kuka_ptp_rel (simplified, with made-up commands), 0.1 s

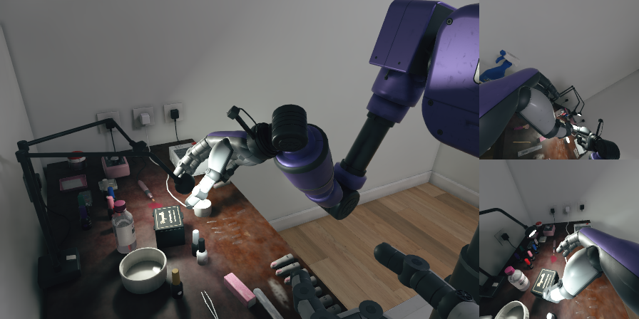R joints 19 6 -12 130 -43 -112 100, 699 -478 143, 68 -10 -73, -18 -98 -4, 130, tips 27 4 218, 42 160 219, 11 160 219, -17 70 116, -38 68 104. L joints 19 21 -8 122 -102 52 -123, 675 85 328, -11 -99 1, -99 11 4, 65, tips 26 -19 218, 27 -144 219, 11 -76 130, -17 -70 116, -37 -68 104. Torso joints 397. Camera 938 293 644, -41 -79 -46, -89 45 2

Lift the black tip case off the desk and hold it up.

R: PTP_REL {A1 -0.47, A2 -0.35, A3 0.07, A4 -1.15, A5 0.41, A6 0.71, A7 1.04}
R: GRIP(129.5)
L: PTP_REL {A1 -0.05, A2 0.00, A3 0.01, A4 -0.05, A5 0.06, A6 -0.02, A7 -0.10}
L: GRIP(64.7)
